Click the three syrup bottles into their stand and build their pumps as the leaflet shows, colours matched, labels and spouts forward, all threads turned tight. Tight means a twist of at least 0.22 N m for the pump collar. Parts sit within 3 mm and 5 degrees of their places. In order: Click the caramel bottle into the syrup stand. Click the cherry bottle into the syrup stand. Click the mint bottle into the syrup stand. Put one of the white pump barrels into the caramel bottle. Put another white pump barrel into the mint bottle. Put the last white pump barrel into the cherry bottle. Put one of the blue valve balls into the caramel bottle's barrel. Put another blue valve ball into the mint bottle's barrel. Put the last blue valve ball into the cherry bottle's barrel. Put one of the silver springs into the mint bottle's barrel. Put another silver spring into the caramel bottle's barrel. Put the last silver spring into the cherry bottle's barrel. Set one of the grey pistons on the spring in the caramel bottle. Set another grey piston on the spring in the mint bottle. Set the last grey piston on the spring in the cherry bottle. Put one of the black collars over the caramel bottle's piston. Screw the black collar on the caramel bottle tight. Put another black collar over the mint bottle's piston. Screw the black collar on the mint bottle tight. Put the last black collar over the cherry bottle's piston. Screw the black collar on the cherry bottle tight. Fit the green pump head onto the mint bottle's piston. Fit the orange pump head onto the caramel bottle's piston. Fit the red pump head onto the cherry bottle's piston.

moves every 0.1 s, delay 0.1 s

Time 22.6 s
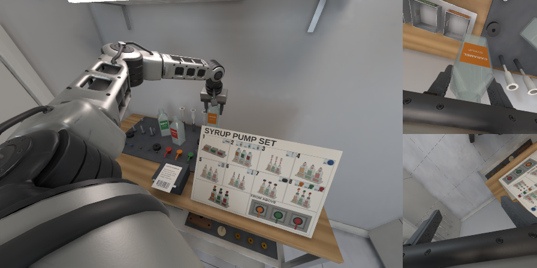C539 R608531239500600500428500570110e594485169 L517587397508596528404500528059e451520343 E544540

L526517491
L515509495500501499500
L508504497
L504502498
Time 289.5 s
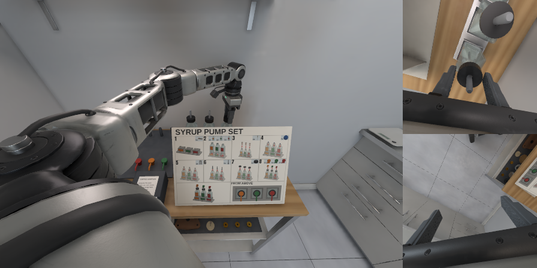C539 R608530239500600500428500570110e593484169 L531591389500600500466500594050e475535344 E544540

L500500500500447500500
L500500500500447499500e499498501
L500500500500448500500
L500500500500448500500
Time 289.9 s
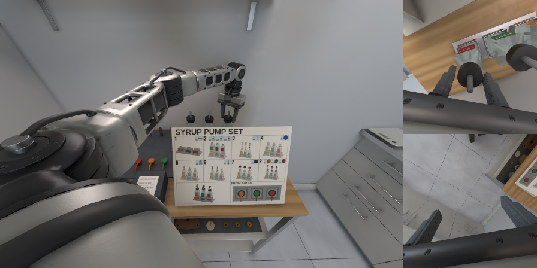C539 R608530239500600500428500570110e593484169 L531591389500600500408500540050e475535344 E544540

L500501500500447500500
L499500500500447500500
L500499500500447500500e500497500
L500499500500447500500
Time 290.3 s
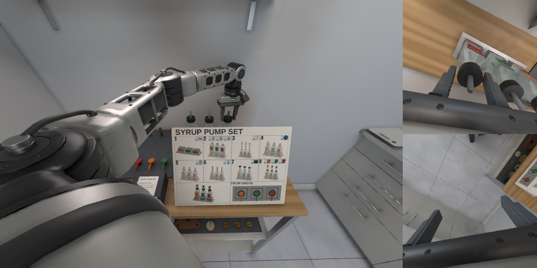C539 R608530239500600500428500570110e593484169 L531591389500600500404500471050e475536344 E544540

L500500500500447500500
L500501500500450500500
L500500500501462500500
L500500500501476500500
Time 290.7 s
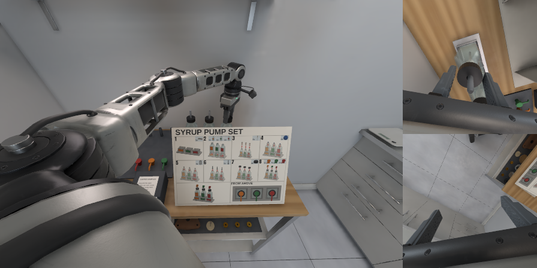C539 R608530239500600500428500570110e593484169 L531591389500600500460500408050e475536344 E544540

L500500500500488499500
hold
hold
L500500500500501500488
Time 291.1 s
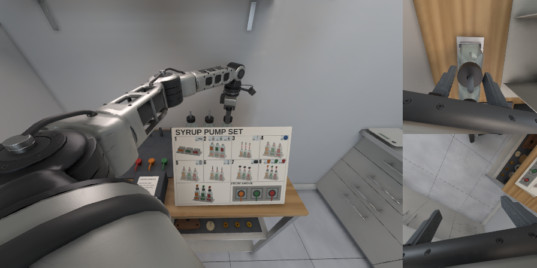C539 R608530239500600500428500570110e593484169 L531591389500600500476500403050e475536344 E544540

hold
hold
hold
L500500500500501500500
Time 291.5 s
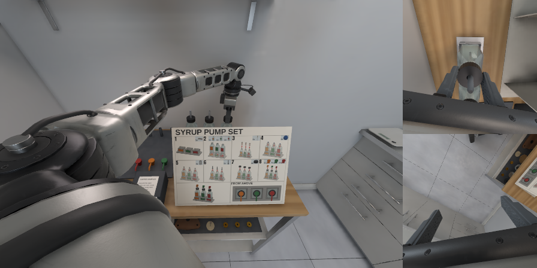C539 R608530239500600500428500570110e593484169 L531591389500600500475500403042e475536344 E544540

L500502500500508500494
L500503500500518500500
L500503500500533501500
L500504500500546501500e502499500
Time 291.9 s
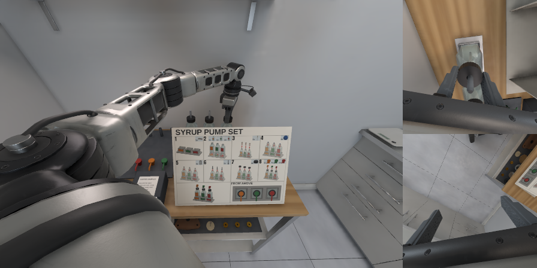C539 R608530239500600500428500570110e593484170 L531591389500600500456500410042e475536344 E544540

L500504500500552500500e501497501
L500504500500553500500
L500504500500554500500
L500504500500554500500
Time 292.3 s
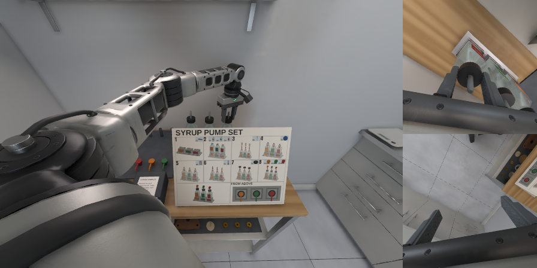C539 R608531239500600500428500570110e593484169 L531591389500600500403500477042e475536344 E544540

L500504500500553501500
L500504500500553501500
L500504500500554500500e500498501
L500504500500554500500
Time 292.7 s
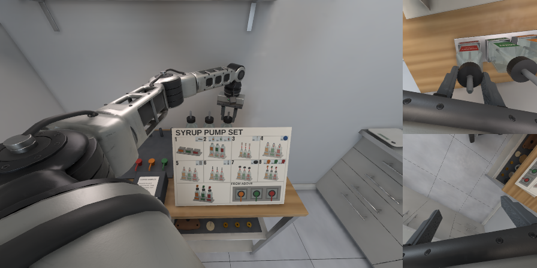C539 R608531239500600500428500570110e593484170 L531591389500600500416500554042e475536344 E544540

L500504500500553501500
L500504500500553501500
L500504500500554500500
L500504500500554500500
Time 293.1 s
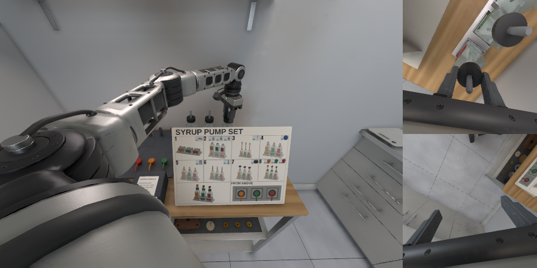C539 R608530239500600500428500570110e593484170 L531591389500600500482500598042e475536344 E544540

L500504500500554501500e500499499
L500504500500554501500e500498499
L500504500500553500500e499498500
L500504500500553500500
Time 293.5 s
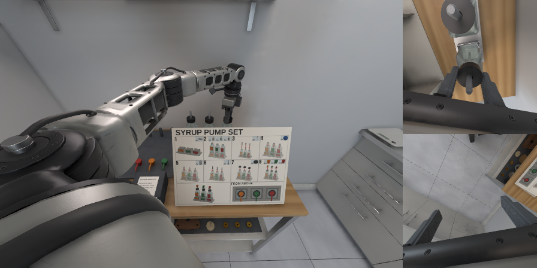C539 R608531239500600500428500570110e593484170 L531591389500600500550500586042e475535344 E544540

L500504500500554500500
L500504500500554500500
L500504500500553500500
L500504500500553500500
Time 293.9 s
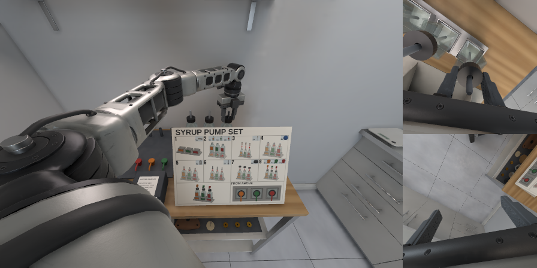C539 R608530239500600500428500570110e593484170 L531591389500600500599500513042e475536344 E544540

L500504500500554500500
L500503500500551500500e499498500
L500502500500539500500
L500501500500525500500
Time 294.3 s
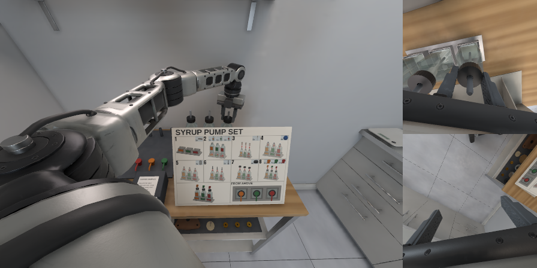C539 R608530239500600500428500570110e593484169 L531592389500600500586500449042e475535344 E544540

L500501500500513500500
hold
hold
L500501500500500500510
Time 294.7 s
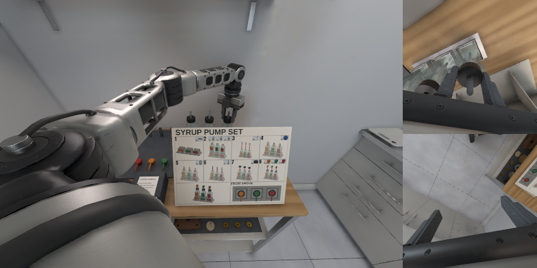C539 R608530239500600500428500570110e593484169 L531591389500600500577500436042e475535344 E544540

L500501500500500500508
hold
hold
L500500500500498500500
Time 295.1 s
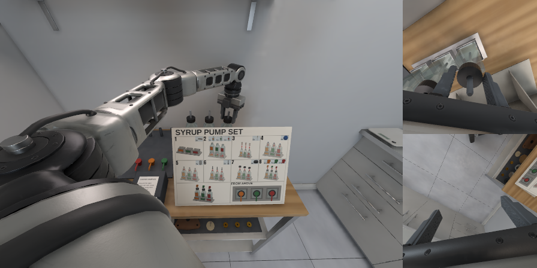C539 R608530239500600500428500570110e593484169 L531592389500600500577500436050e475535344 E544540

L500500500500492500500
L500500500500483500500
L500500500500467500500
L500500500500454500500
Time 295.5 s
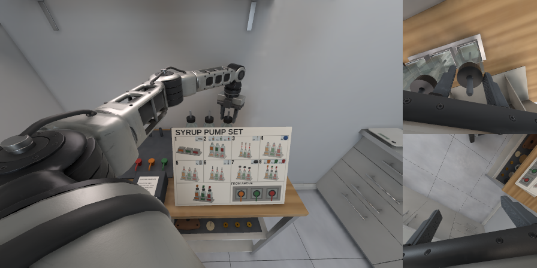C539 R608530239500600500428500570110e593484169 L531592389500600500592500461050e475536344 E544540

L500500500500449500500e500499500
L500499500500447500500
L500499500501447500500
L500500500500447500500
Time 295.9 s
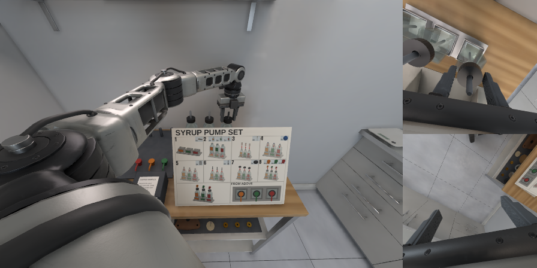C539 R608531239500600500428500570110e593484169 L531592389500600500596500529050e475536344 E544540

L500500500500447500500e500498500
L500500500500447500500
L500500500500447500500
L500501500500448500500
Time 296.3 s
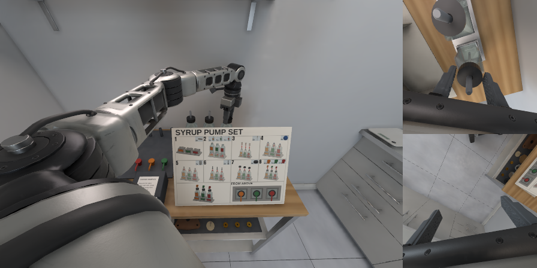C539 R608531239500600500428500570110e593484169 L531592389500600500535500594050e475536344 E544540

L501500500500448500500e501498500
L500499500500447500500
L500499500500447500500
L499501500500447500500
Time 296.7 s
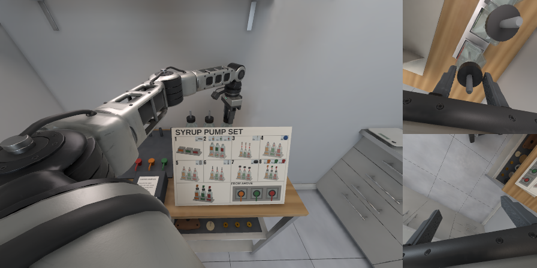C539 R608530239500600500428500570110e593484169 L531591389500600500457500590050e475536344 E544540

L500501500500447500500
L500500500500447500500e500499500
L501499500500448500500
L500499500500448500500
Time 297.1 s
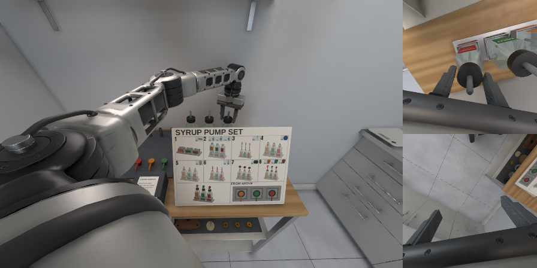C539 R608531239500600500428500570110e593484169 L531592389500600500405500531050e475536344 E544540

L500500500500447500500
L500500500500447500500e499498500
L500500500500447500500
L500500501501447500500
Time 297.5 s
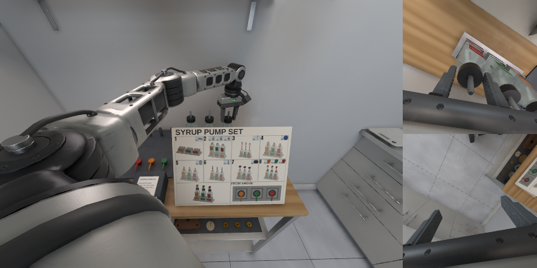C539 R608530239500600500428500570110e593484169 L531591389500600500412500452050e475535344 E544540

L500500500500447500500
L500500500500450499500
L500500500500462500500e498499499
L499500500500476500500
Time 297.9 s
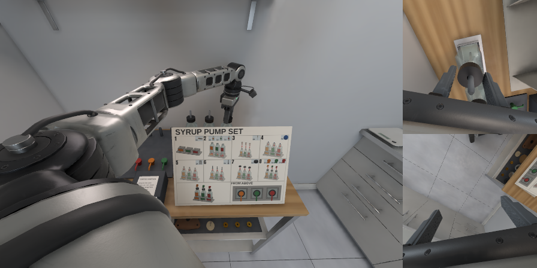C539 R608530239500600500428500570110e593484169 L531591389500600500465500406050e475536344 E544540

L500500500500488500500
hold
hold
L500500500500501500486
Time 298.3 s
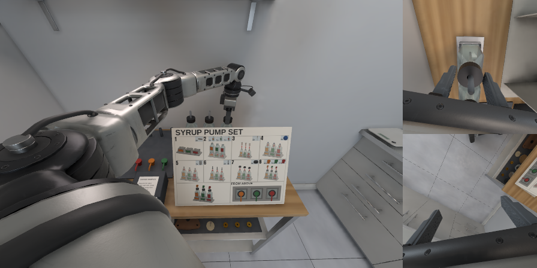C539 R608531239500600500428500570110e593484169 L531592389500600500476500403050e475536344 E544540

hold
hold
hold
L500500500500501500500
L500502500500508500492
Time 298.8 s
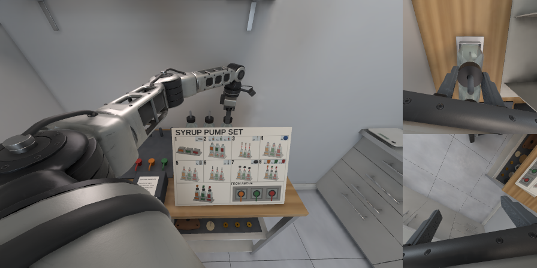C539 R608531239500600500428500570110e593484169 L531592389500600500475500403041e475536344 E544540

L501503500500518500500
L500503500500532500500
L500504500500545500500
L500504500500550500500e498498500
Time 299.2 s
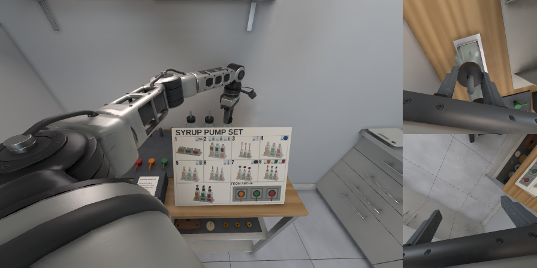C539 R608531239500600500428500570110e593484169 L531592389500600500434500425041e475537344 E544540

L500504500500552500500
L500504500500552500500
L500504500500552500500
L500504500500552500500
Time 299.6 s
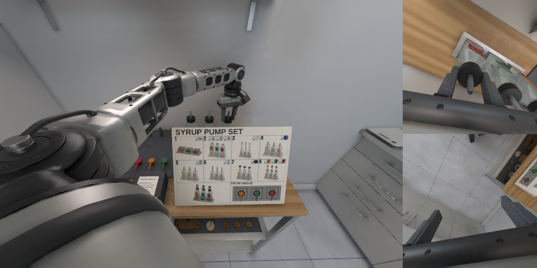C539 R608530239500600500428500570110e593484170 L531591389500600500400500493041e475536344 E544540

L500504500500552500500
L500504500500552500500e499499500
L500504500500552500500e499498500
L500504500500551500500e499500500
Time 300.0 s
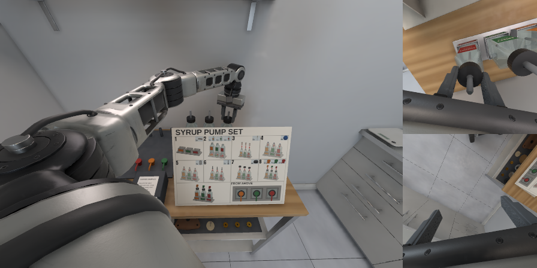C539 R608531239500600500428500570110e593484170 L531592389500600500425500566041e475536344 E544540

L500504500500551500500e499501500
L500504500500552500500e499502500
L500504500500552500500e499501500
L500504500500552500500e499500500
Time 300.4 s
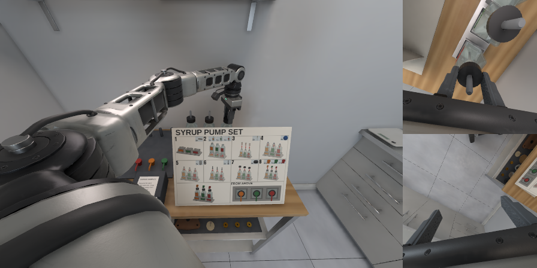C539 R608531239500600500428500570110e593484170 L531592389500600500493500600041e475536344 E544540

L500504500500552500500
L500504500500552500500
L500504500500552500500
L500504500500552500500
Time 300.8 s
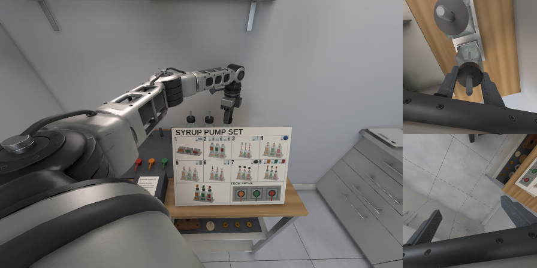C539 R608531239500600500428500570110e593484170 L531592389500600500566500575041e475536344 E544540

L500504500500552500500
L500504501500552500500e500498500
L500504501500552500500
L500504501500552500500
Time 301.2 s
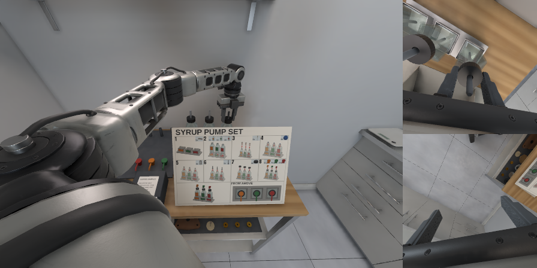C539 R608530239500600500428500570110e593484170 L531592389500600500599500516041e475535344 E544540

L500503501500549500500
L500502501501538500500
L500501501501525500500
L500501501500513500500
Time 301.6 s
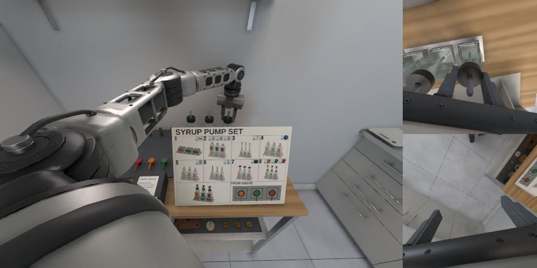C539 R608530239500600500428500570110e593484170 L531592389500600500588500452041e475536344 E544540

hold
hold
L500501500500503500510
L500501500500503500509
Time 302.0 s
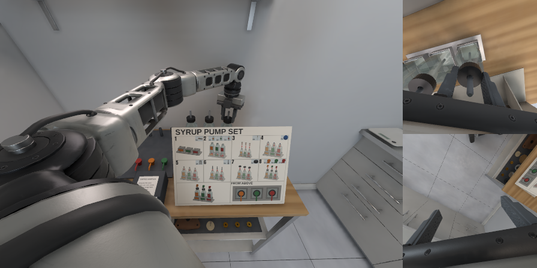C539 R608530239500600500428500570110e593484170 L531592389500600500587500450041e475536344 E544540

hold
hold
hold
hold
L500491500
